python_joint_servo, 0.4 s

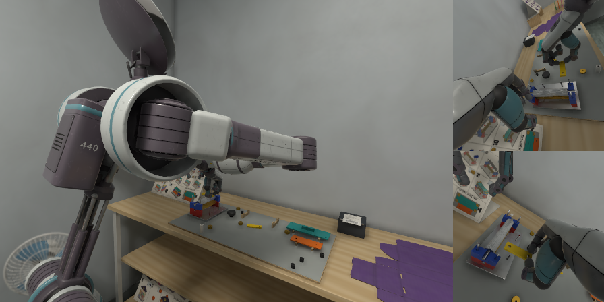R joints 100 17 -101 117 -141 85 -81, 563 158 143, 0 2 -100, 99 13 0, 5, tips 24 39 133, 27 74 135, 9 56 79. L joints 70 78 -58 113 94 -52 -22, 608 367 206, 1 0 -100, -65 76 0, 40, tips 21 -28 153, 30 -88 155, 6 -88 154. Torso joints 509. Camera -242 -659 550, 73 67 -14, 68 -73 4
right.servo_j([1.739, 0.291, -1.768, 2.038, -2.466, 1.490, -1.405])
right.gripper.move(0.005)
right.move_thumb(0.024, 0.039, 0.133)
right.move_index(0.027, 0.074, 0.135)
right.move_middle(0.009, 0.056, 0.079)
left.servo_j([1.228, 1.370, -1.015, 1.967, 1.639, -0.907, -0.385])
left.gripper.move(0.040)
left.move_thumb(0.021, -0.028, 0.153)
left.move_index(0.030, -0.088, 0.155)
left.move_middle(0.006, -0.088, 0.154)
torso.move(0.509)

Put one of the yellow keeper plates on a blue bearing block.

right.servo_j([1.723, 0.172, -1.766, 1.985, -2.470, 1.507, -1.385])
right.gripper.move(0.000)
right.move_thumb(0.025, 0.051, 0.128)
right.move_index(0.029, 0.062, 0.129)
right.move_middle(0.009, 0.056, 0.078)
left.servo_j([1.228, 1.368, -1.015, 1.968, 1.635, -0.907, -0.381])
left.move_thumb(0.022, -0.028, 0.153)
